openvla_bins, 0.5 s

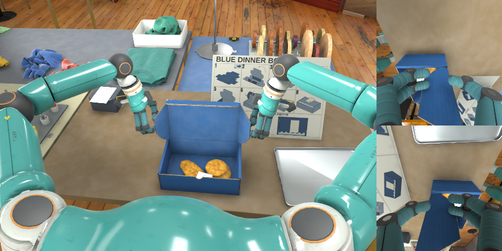R 208 13 955, -23 71 66, -4 67 -74, 30, tips 0 -24 129, 12 23 131, -12 24 131. L -115 0 998, 34 73 60, 18 -67 72, 31, tips 0 24 130, 12 -24 130, -12 -24 131. Base. Camera 805, -5 -76 -65

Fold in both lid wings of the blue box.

99 134 127 132 114 127 61 128 128 128 128 128 128 128 127 128 156 136 120 131 142 129 61 128 128 128 128 128 128 128 129 128 128 128 128
